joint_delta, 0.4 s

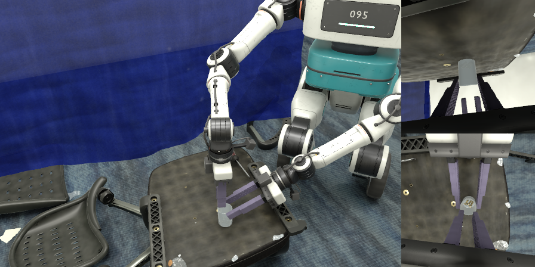R joints 61 26 -65 55 62 -84 85, 583 -251 401, 1 0 -100, 86 50 0, 21. L joints 43 -14 -81 32 -37 0 84, 569 -232 358, 55 -70 -45, 79 62 0, 45. Torso joints 10. Camera 1304 69 1220, -72 -38 -59, -43 90 -4

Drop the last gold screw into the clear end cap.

R511507482506517501505500 L500500501499499500499522
